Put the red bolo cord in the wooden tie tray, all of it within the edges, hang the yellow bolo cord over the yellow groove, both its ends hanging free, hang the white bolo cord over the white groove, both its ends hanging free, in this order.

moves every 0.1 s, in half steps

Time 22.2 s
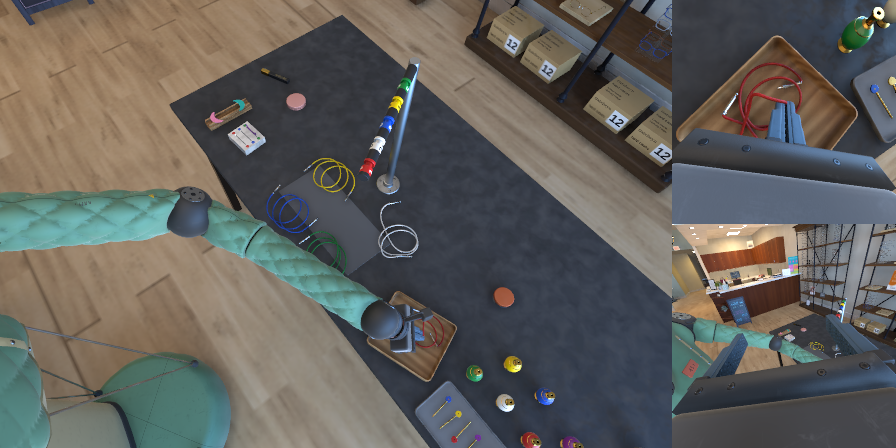C564 R461597238486507599598490515110e445694114 L555772302558581498496500400001e412703360

hold
hold
hold
hold
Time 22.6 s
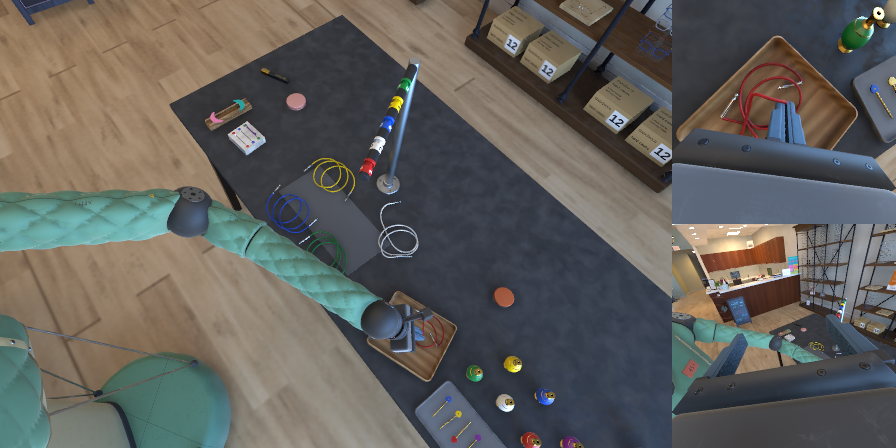C564 R461597238486507599598490515110e445693114 L555772302558581498496500400001e412703360

hold
hold
L498494500500500500521
hold
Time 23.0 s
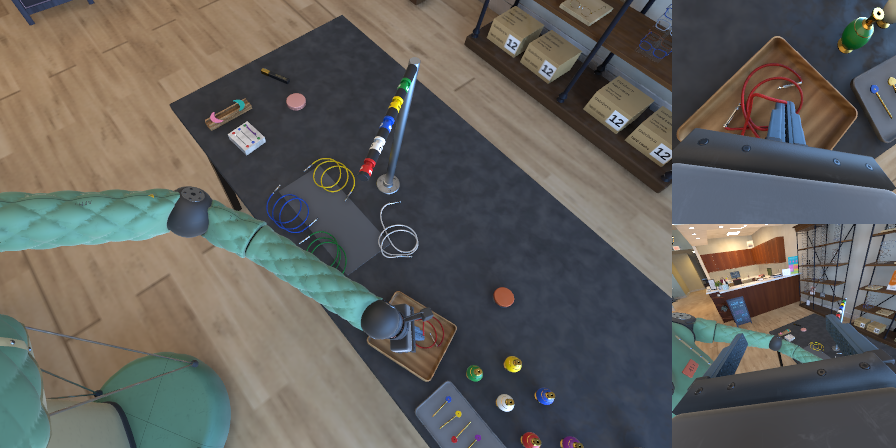C564 R461597238486507599598490515110e445693114 L556772302558581498496500400004e412703360

L496496501
hold
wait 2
L498494500
L498486498
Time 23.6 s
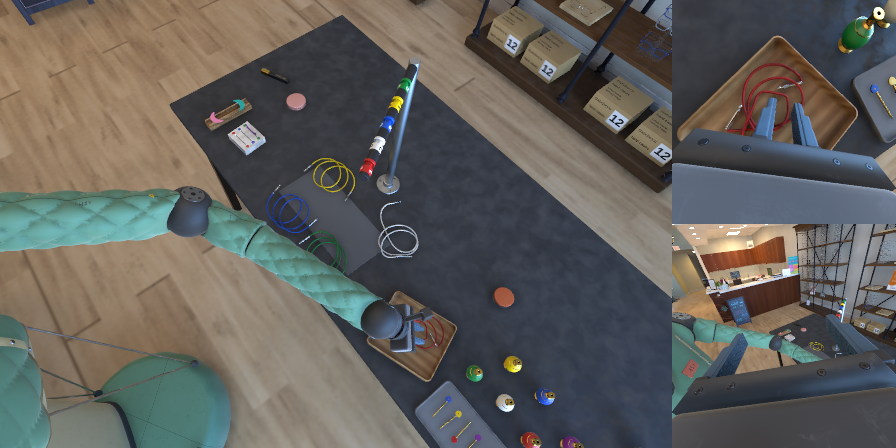C564 R461597238486507599598490515110e445693114 L555772302558581498497500400022e412703360

L495474497501500504500
L493452495499500508500
L492430491500500514500
L492414489501500516500
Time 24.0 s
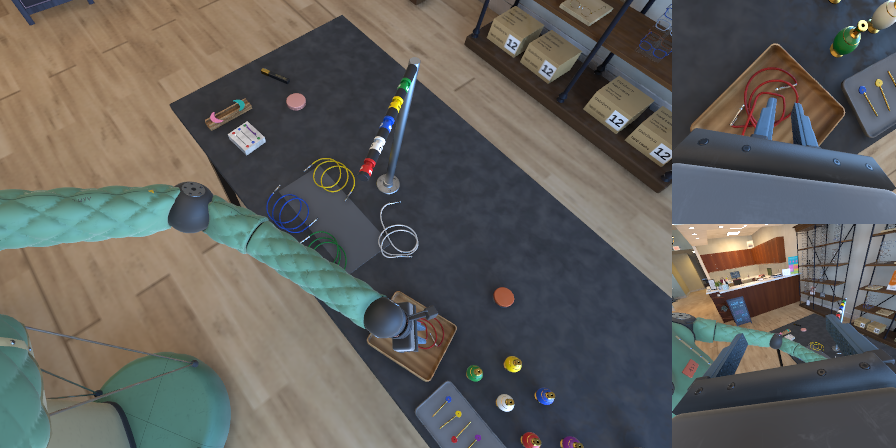C564 R461597238486507599598490515110e445693114 L555764302554584498497500400022e414699362

L493410485501500518500
L492430491500500514500
L495448493500500510500
L496472499
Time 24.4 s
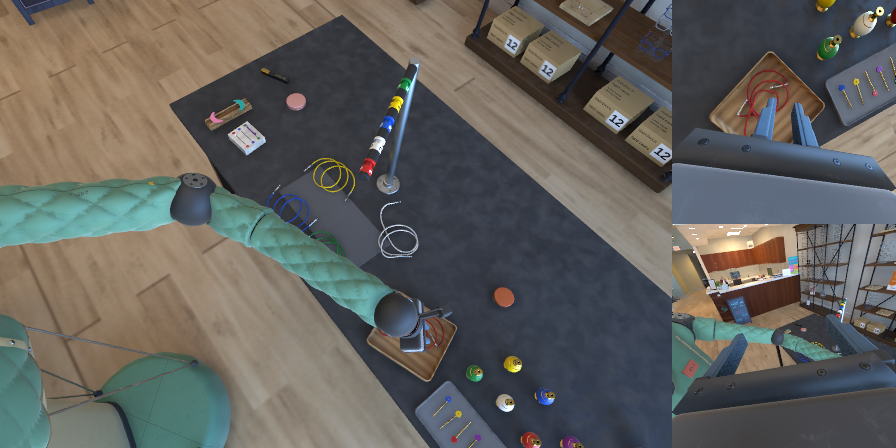C564 R461597238486507599598490515110e445694114 L554751299546589499496500400022e418691362

hold
hold
L496496501
L496496501500500500495
L493496507500498500500
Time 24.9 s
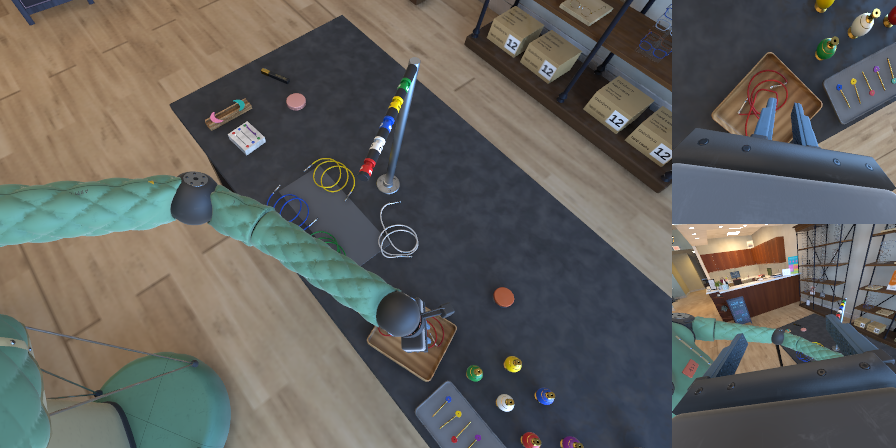C564 R461597238486507599598490515110e445693114 L554748299544590498497500400022e418690362

L491496518500496500500
L482498538500494498500
L475500555502492498500
L465500577502488498500
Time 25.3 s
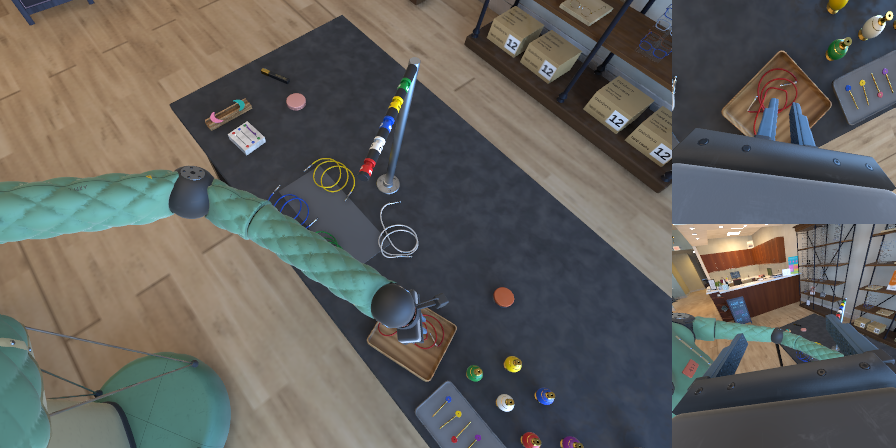C564 R461597238486507599598490515110e445693114 L551749306545589501501500400017e415691368

L458498593502484498500
L453500604501482496500
L452502608501482496500
L453502612501482496500
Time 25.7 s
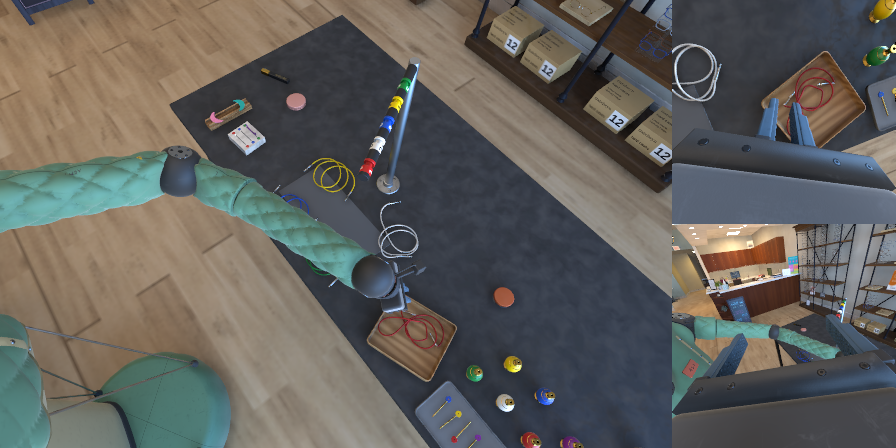C564 R461597238486507599598490515110e445694114 L542749326547588507513501401017e405693383

L454502606499482496500
L453502610502480498500
L451502610502480498500
L454500608501482496500
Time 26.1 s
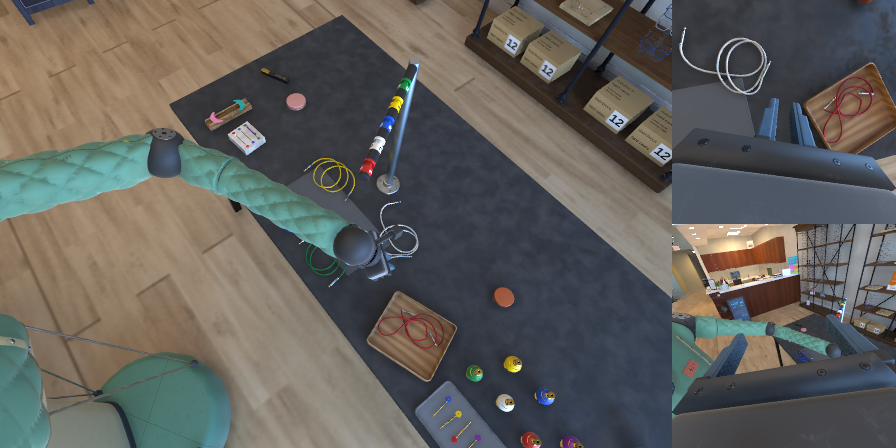C564 R461597238486507599598490515110e445694114 L533750348547587514526501403017e393694396

L451502614501482496500
L452500608501482496500
L451502610501482496500
L451502610501482496500
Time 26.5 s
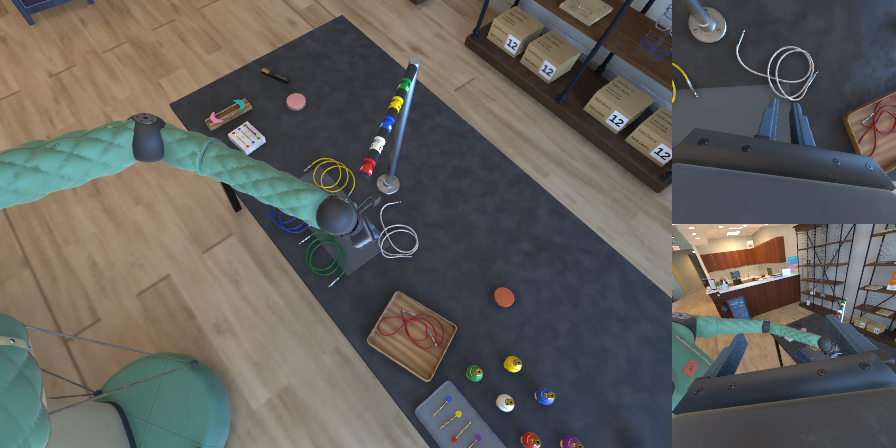C564 R461597238486507599598490515110e445694114 L524751371548585521538501408017e380695408

L453500610502482498500
L451500610502480498500e453494535
L452502606501482496500e455492532
L452502608501482496500
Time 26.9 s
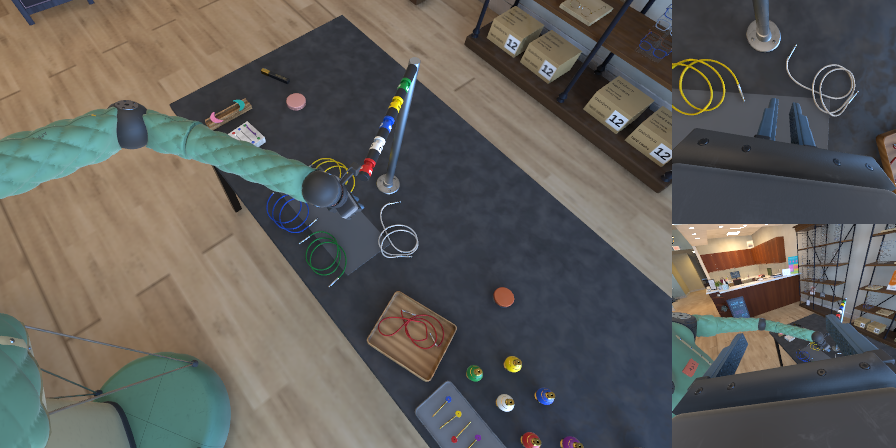C564 R461597238486507599598490515110e444694114 L515752391547584527549501413017e367694417

L452502608501482496500
L459508599501484496500
L467518587502486498500
L482536568502488498500
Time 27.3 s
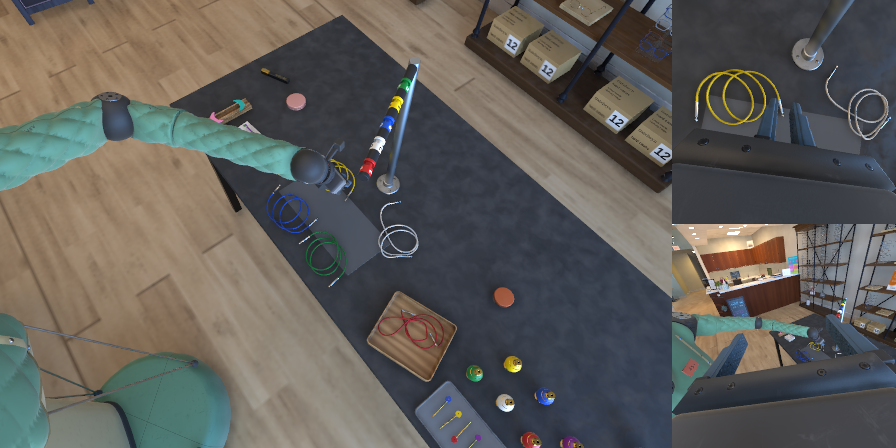C564 R461597238486507599598490515110e444695114 L506754414545583534560500420017e358694422

L494556556
L504566536500496500500
L510562525
L510548512e528516477
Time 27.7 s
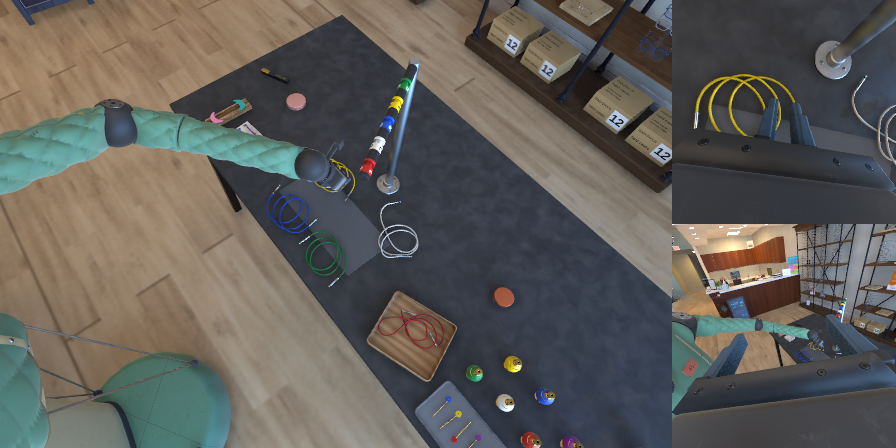C564 R461597238486507599598490515110e444695114 L507767423544582536563500422017e358698419

L505530507e522510484
L501512504e516504489
hold
hold
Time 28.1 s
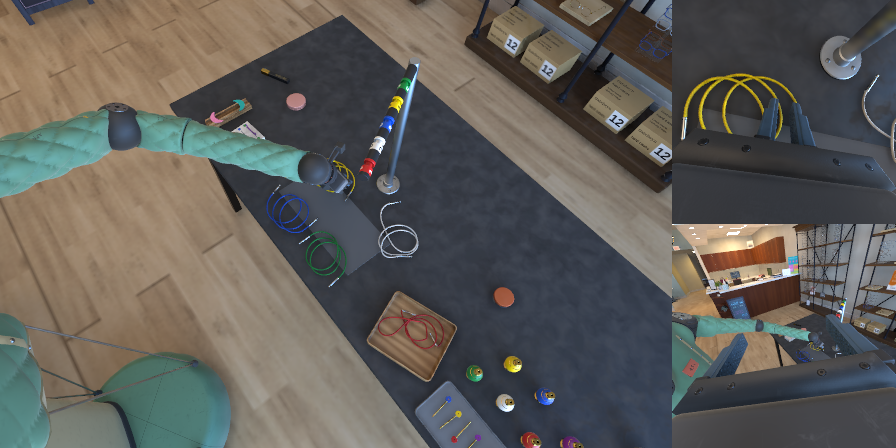C564 R461597238486507599598490515110e444694114 L508772424544582536563500422017e360699418

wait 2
L498498500
L498498500
L500500498
hold
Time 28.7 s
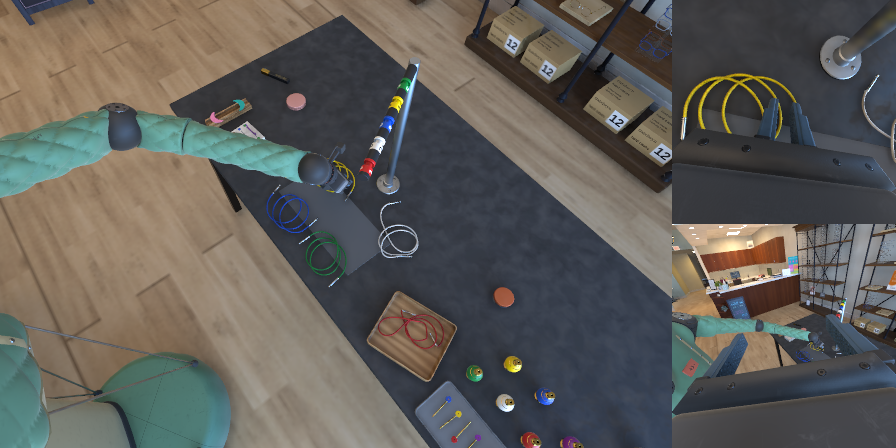C564 R461597238486507599598490515110e444695114 L508772424544582536563500422017e360699418

hold
hold
L496498501
L496502501500500498500
L496506503
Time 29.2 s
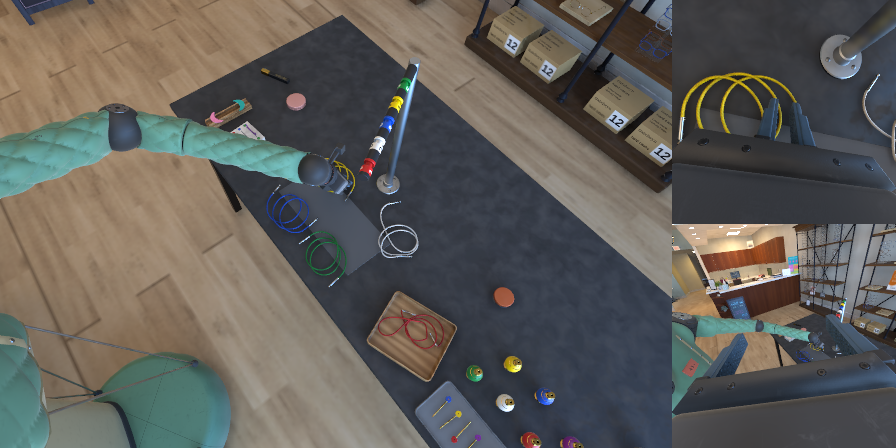C564 R461597238486507599598490515110e444695114 L508772424544582536563500422017e360699418

L498508502
L498506502
L498506500
L496506501
